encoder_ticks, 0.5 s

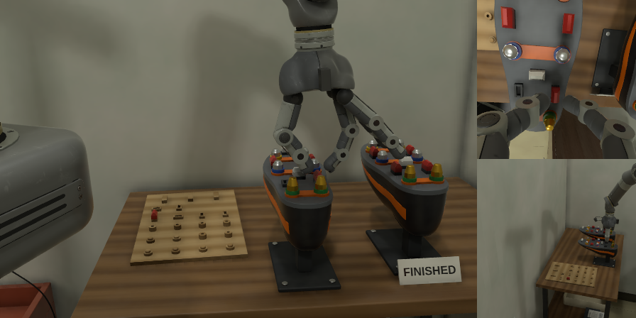R joints 2 34 -21 107 2 46 19, 560 -187 192, 1 -5 -100, 48 -88 5, 15, tips 0 -21 176, 30 121 160, 0 18 178, -30 120 161. Torso joints 791. Base. Camera -159 -379 427, 86 40 -30, 41 -91 -3
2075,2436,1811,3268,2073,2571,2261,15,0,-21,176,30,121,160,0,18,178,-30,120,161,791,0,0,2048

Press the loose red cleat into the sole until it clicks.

2197,2411,1950,3272,1990,2558,1845,0,0,-9,176,30,124,157,0,7,178,-30,125,157,791,0,0,2048
